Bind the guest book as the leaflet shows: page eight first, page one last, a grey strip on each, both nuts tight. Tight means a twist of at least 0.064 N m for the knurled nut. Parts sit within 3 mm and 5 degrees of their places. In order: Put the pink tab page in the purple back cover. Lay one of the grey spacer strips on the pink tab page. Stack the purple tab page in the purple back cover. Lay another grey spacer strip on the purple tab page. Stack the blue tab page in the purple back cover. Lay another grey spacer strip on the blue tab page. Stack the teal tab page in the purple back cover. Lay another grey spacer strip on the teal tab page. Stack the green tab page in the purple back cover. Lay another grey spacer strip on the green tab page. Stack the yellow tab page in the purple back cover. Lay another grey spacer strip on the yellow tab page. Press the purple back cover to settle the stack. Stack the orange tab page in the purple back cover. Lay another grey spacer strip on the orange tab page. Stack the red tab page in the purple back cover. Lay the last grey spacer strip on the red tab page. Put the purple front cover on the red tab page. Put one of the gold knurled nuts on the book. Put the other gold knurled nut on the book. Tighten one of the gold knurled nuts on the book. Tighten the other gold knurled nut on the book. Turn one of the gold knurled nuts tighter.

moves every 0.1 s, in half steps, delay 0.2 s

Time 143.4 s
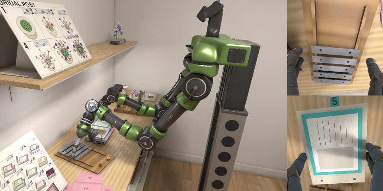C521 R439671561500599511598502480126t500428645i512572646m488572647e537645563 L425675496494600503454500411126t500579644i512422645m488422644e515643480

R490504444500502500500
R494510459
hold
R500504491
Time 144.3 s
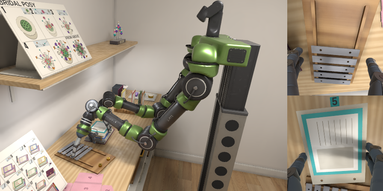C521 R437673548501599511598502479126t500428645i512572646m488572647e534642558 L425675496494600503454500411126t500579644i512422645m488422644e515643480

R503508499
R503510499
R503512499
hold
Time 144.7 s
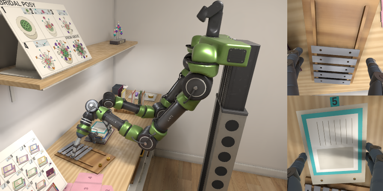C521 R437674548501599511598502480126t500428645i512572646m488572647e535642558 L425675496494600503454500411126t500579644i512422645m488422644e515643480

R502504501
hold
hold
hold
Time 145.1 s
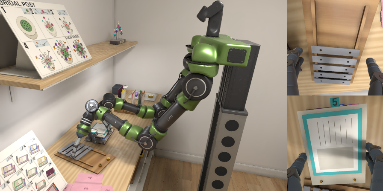C521 R437676548501599511598502480126t500428645i512572646m488572647e535643558 L425675496494600503454500411126t500579644i512422645m488422644e515643480

R502508501 L503512499
R502518501 L503526499498500499500
R504526500 L503534499
R503528499 L503532499
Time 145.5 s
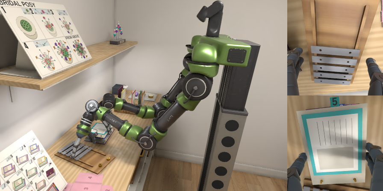C521 R437676548501599511598502480126t500428645i512572646m488572647e535643558 L425675496494600503454500411126t500579644i512422645m488422644e515643480

R503526499 L503526499
R502522501 L503522499
R502514501 L502514501
hold
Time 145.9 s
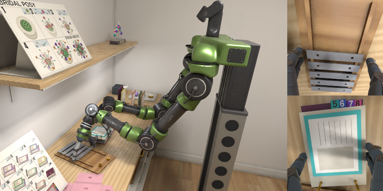C521 R437681548501599511598502480126t500428646i512572646m488572647e536643559 L426681496494600502454499411126t500579644i512422645m488422644e516644479

hold
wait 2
Rt500504501i500497501m500497501 Lt500494502i500508502m500507502
Rt500499500i500500501m500500501 Li500510502m500510502
Rt500498500i500502500m500502500 Lt500496502
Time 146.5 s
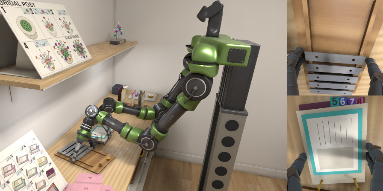C521 R437683548501599511598502480126t500428646i512572646m488572647e536644559 L426683496494600502454500411126t500579644i512422645m488422644e516644479

Rt500497500i500503499m500503499 Lt500496501i500501501m500502501
Rt500497499i500504498m500503498 Lt500494502i500502501m500502501
Rt500494497i500506497m500506497 Lt500490503i500505502m500505502
Rm500504498 Lt500491503i500509503m500508503
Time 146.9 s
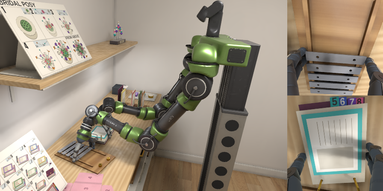C521 R437683548501599511598502480126t500426645i512574646m488574646e536644559 L426683496494600502454500411126t500575645i512430646m488430646e516644479

Rt500496498
Lm500508502
Li500508502
R503482499 Lt500491503
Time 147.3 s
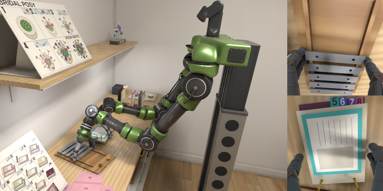C521 R437683548501599511598502480126t500420642i512580644m488579644e536644559 L426682496494600502454499411126t500573645i512429647m488430647e516644479

R502454501
R509428509503500504500
R524418523508502511500
R547426545515502519500
R569440568522502527500 L503498499
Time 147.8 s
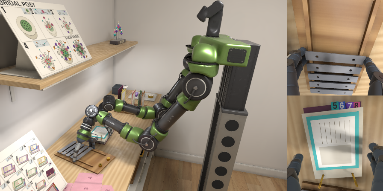C521 R437677548500599512598502480126t500420642i512580643m488579644e536643559 L426683496494600502454499411126t500573645i512430647m488430646e516644479

R584454582527502531500 L503486499
R591462590530504535500 L503466499
R595464587531504536500 L503454504500502500500
R594464585534506535500 L504454509503508499500
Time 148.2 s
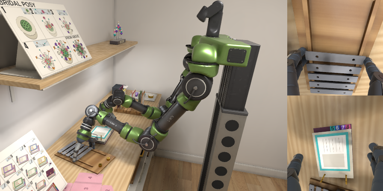C521 R446666558487597522596518480126t500420642i512580643m488579644e547649561 L426682496494600502454500411126t500573645i512430647m488430646e516644479

R595462578535506533500 L510468521504518497500
R591460572535506533500 L515480532504530496500
R591458565536506531500 L520490541505538494500
R590456561538508532500 L522492542507542495500
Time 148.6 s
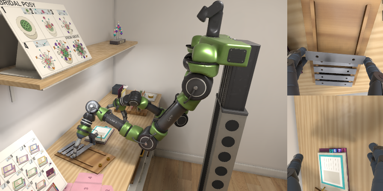C521 R461659573469586540590541483126t500420642i512580643m488579644e570656567 L426675497495600504451501413126t500573645i512430647m488430646e515643480

R592454557539508530500 L521490539507544495500
R592452557539508530500 L517486533507546495500
R591448554537510529500 L516482530506546496500
R591446554538510528500 L515478532505546498500
